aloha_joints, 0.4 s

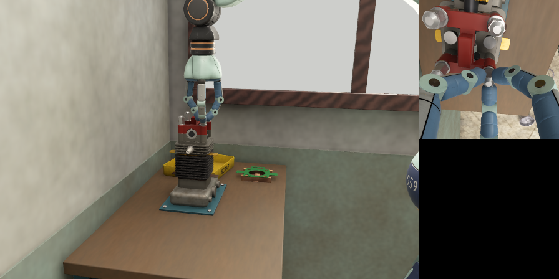R joints 14 38 80 1 56 -161, 560 -138 234, -1 0 -100, -84 54 1, 8, tips 0 -12 146, 10 6 146, -10 6 146. Torso joints 299. Base. Camera 520 792 411, 2 -97 -25, -100 -3 1
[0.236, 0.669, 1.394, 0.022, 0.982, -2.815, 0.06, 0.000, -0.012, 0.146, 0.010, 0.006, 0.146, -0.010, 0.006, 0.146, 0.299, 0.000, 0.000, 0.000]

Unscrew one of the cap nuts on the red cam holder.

[0.236, 0.669, 1.393, 0.022, 0.983, -2.824, 0.10, 0.000, -0.016, 0.146, 0.013, 0.007, 0.146, -0.014, 0.008, 0.146, 0.299, 0.000, 0.000, 0.000]
